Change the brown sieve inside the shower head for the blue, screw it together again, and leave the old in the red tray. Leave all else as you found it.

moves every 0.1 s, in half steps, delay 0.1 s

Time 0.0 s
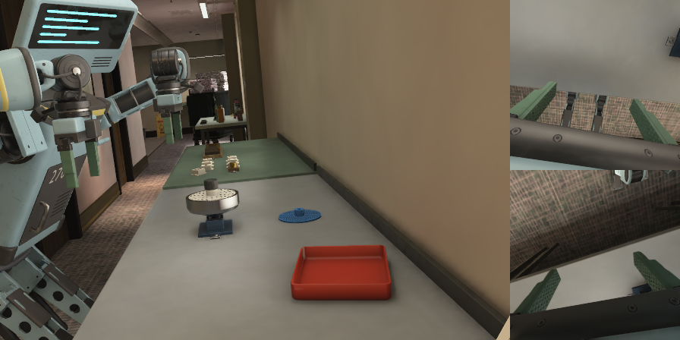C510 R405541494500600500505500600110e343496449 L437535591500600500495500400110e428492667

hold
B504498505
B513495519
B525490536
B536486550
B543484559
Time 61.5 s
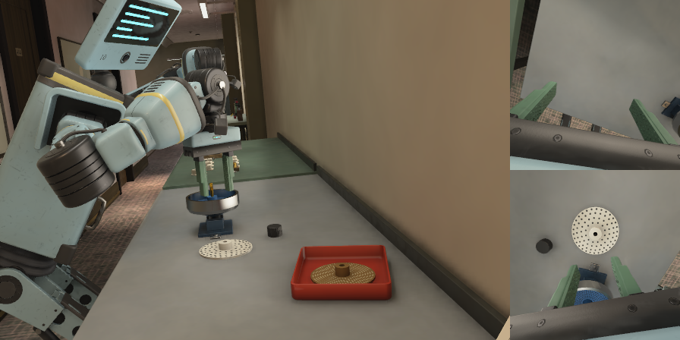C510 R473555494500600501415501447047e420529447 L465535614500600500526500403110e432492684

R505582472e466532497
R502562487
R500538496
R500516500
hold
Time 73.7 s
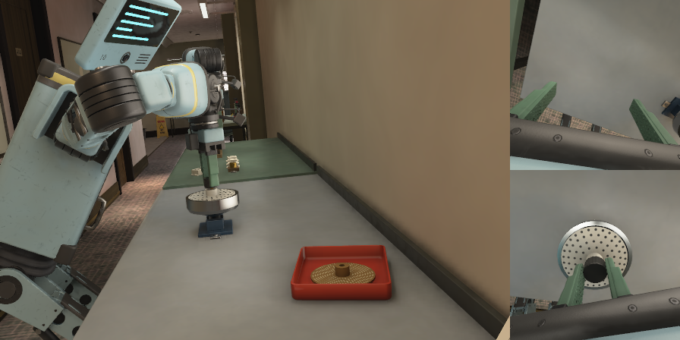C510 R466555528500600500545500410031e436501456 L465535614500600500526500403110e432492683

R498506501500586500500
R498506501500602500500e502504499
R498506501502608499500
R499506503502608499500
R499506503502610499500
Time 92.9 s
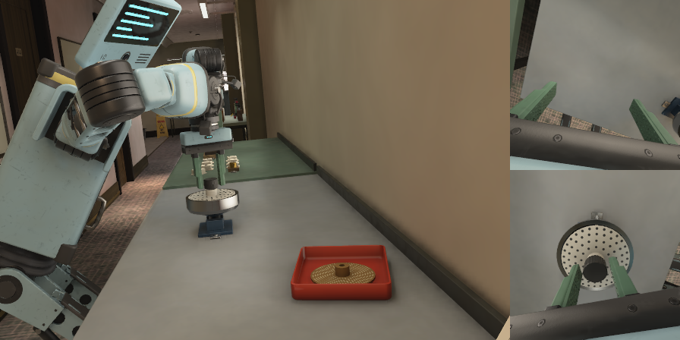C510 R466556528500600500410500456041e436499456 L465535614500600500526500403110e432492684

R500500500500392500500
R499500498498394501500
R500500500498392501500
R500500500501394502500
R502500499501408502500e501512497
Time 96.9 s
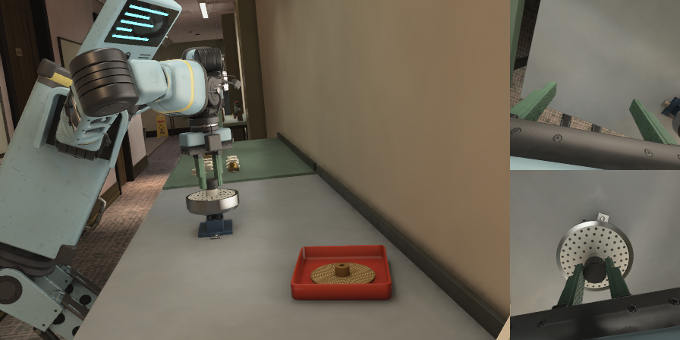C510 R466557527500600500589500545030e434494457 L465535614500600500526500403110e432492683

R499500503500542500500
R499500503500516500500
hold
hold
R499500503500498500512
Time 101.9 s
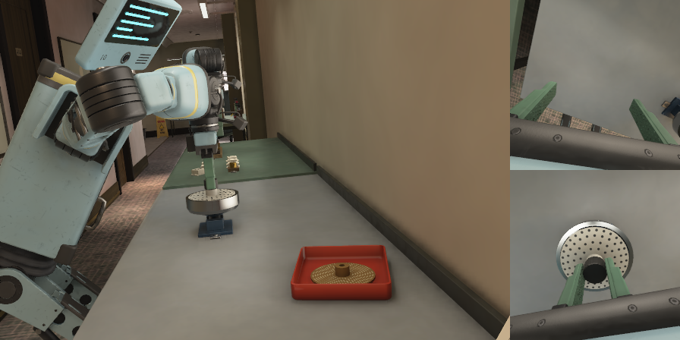C510 R466557528500600500496500400030e436501456 L465535614500600500526500403110e432492683

R499500503501608497500
R499500503501608497500e500502500
R499500503501610497500
R499500503501610497500
R499500503501608497500
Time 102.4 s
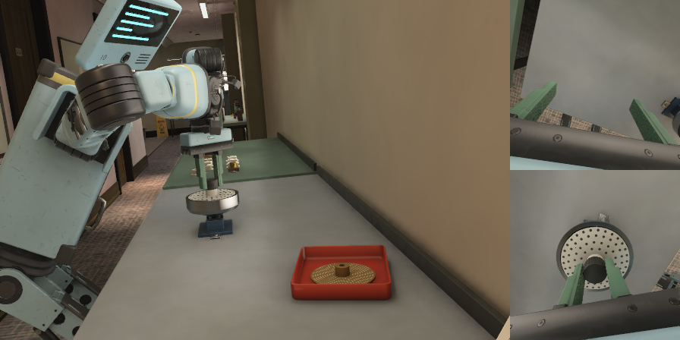C510 R466557527499600500412499452030e436500456 L465535614500600500526500403110e432492683

R499500503501608497500
R499500503501610497500
R500500504501610497500e501498502
R500500504499608498500
R500500504498608497500
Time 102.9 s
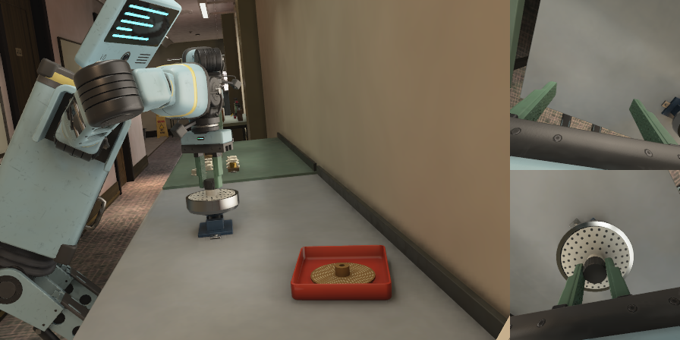C510 R466557527499600500413499550030e435499456 L465535614500600500526500403110e432492683

R499500503498610497500
R501500502498610497500
R501500502499608498500
R502500503499608498500e502494503
R502500503499608498500
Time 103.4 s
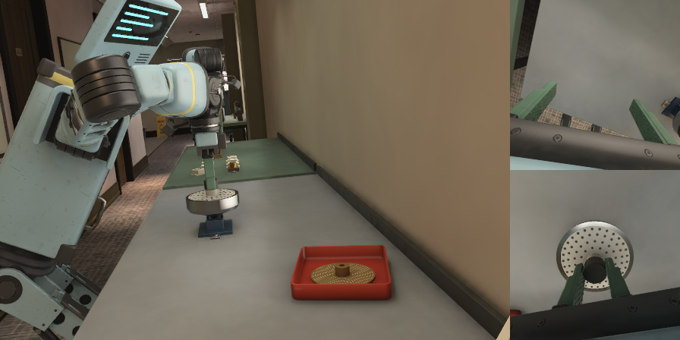C510 R466557527499600501498499600030e434497456 L465535614500600500526500403110e432492684

R501500502497608499500
R501500502497610499500
R501500502497610499500
R501500502497606499500
R499500503497594499500e501486506
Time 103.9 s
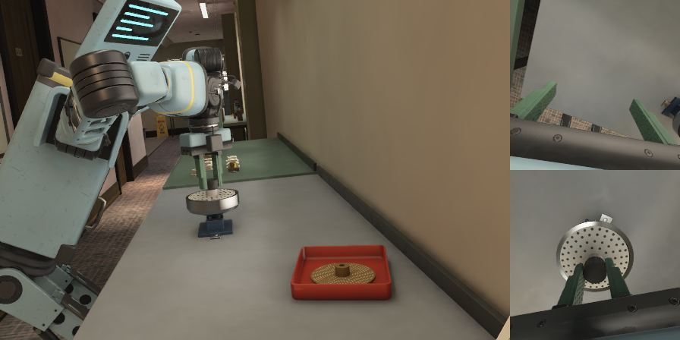C510 R466557528500600501584500554030e434495456 L465535614500600500526500403110e432492684

R499500503497576499500
R499500503498546501500
hold
hold
R501500502502506499540
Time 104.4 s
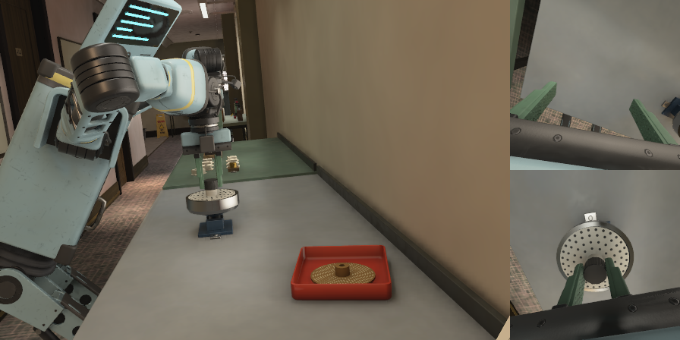C510 R466557528500600499599500514030e434492458 L465535614500600500526500403110e432492684

hold
hold
R500500500500504500500
hold
hold
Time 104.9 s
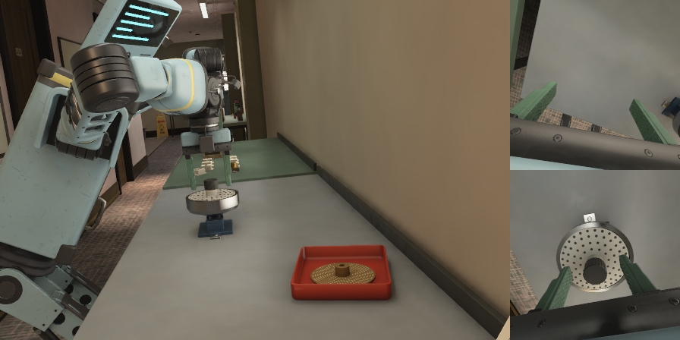C510 R466557528500600500599500512070e434492457 L465535614500600500526500403110e432492683

hold
Re498488504
Re492468509
R498500501e489458513
Re487452517
Re487448521
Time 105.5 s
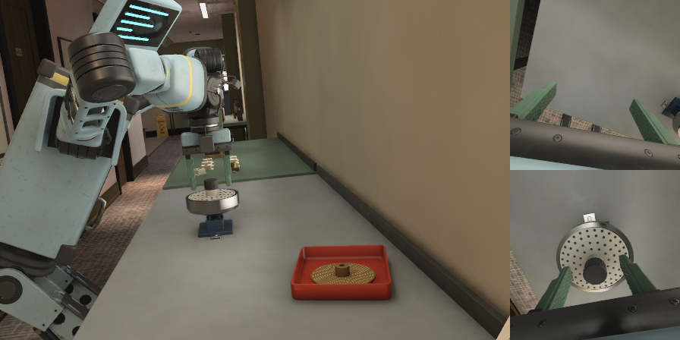C510 R466557528500600500599500511070e433487459 L465536614500600500526500403110e432492683

Re486448524
R500494500e485454522
R499476498e481470511
R500456496
R499436487501498502500
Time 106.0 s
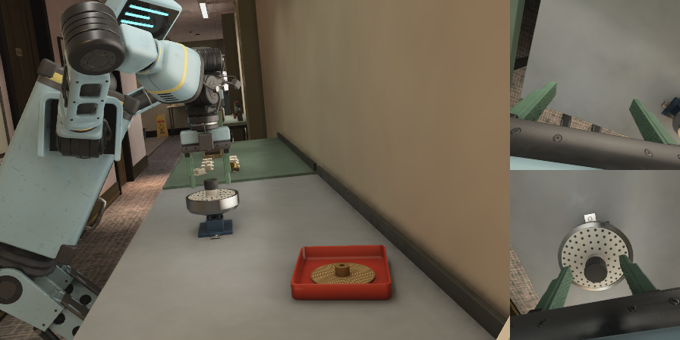C510 R466555528500600500599500511070e428474464 L465535614500600500526500403110e432492683

R500428468
R496440438
R495460415
R495480408
R496492412e445540469
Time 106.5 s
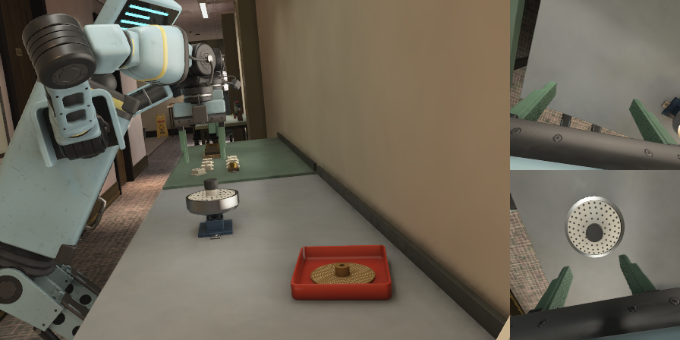C510 R466538515500600501599500511070e416482455 L465535614500600500526500403110e432492684

R497498430498498501500e449508488
R496498449e464504493
R500500472
hold
hold
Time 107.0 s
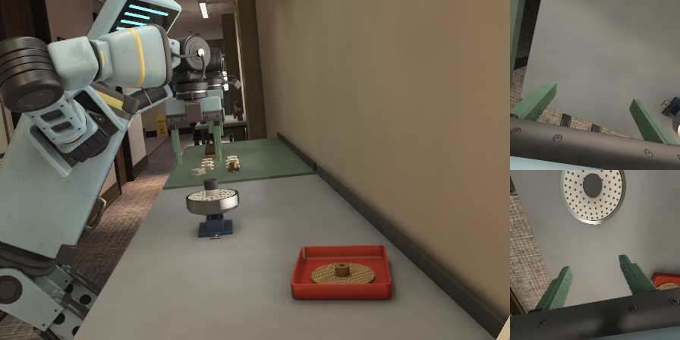C510 R465537498500600501599500512070e405488450 L465535614500600500526500403110e432492684

hold
R499500498
R499500498
hold
hold
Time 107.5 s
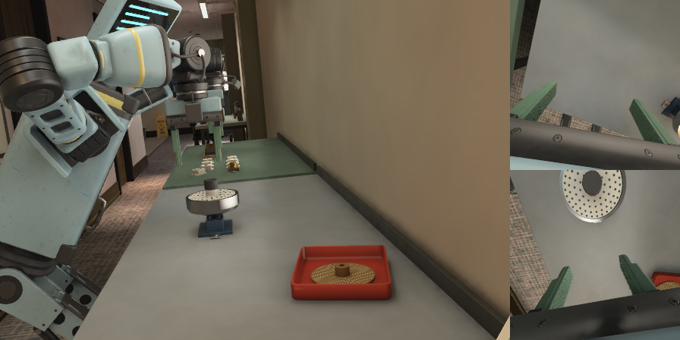C510 R465537498500600500599500512070e404488450 L465535614500600500526500403110e432492683

hold
hold
hold
hold
hold
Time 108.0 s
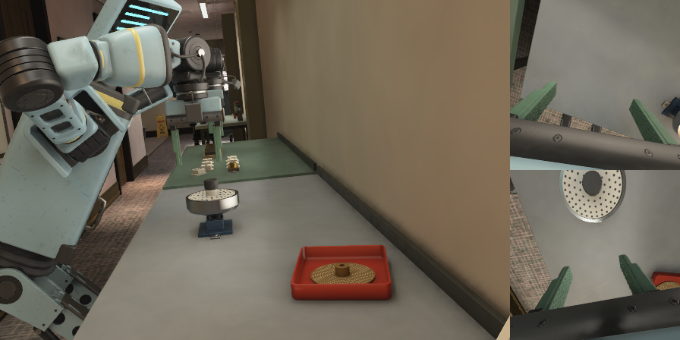C510 R465537498500600500599500512070e404488450 L465535614500600500526500403110e432492683

hold
hold
hold
hold
hold
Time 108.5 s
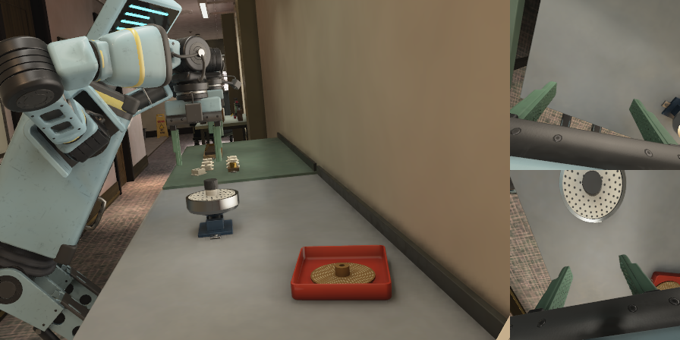C510 R465537498500600500599500512070e404488450 L465535614500600500526500403110e432492683

done
